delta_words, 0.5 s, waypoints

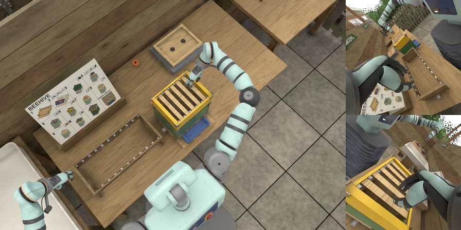R 93 1398 667, -2 100 -6, -76 -5 -64, 28, tips 13 18 104, 18 58 105, 3 59 105. L -448 1293 165, 0 100 0, -66 0 -75, 26, tips 12 -20 104, 17 -58 106, 3 -59 106. Base. Camera 1740, -1 94 34, 100 1 0

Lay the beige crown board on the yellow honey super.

R left 1 up 27 tipaway 0 close 1t500501500i500500500m500500499 L right 0t500500500i500500500m500500500 B500500500
